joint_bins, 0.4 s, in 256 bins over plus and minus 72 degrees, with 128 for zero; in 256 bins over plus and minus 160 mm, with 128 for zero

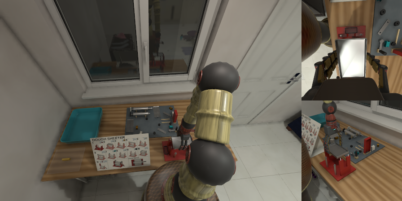R joints 42 11 40 120 2 9 -112, 295 -231 178, 0 0 -100, 93 -38 0, 97. Torso joints 379. Base. Camera 46 152 1089, 60 -31 -74, -46 -89 0

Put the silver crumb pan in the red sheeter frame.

127 131 129 126 122 125 134 170 128 128 128 128
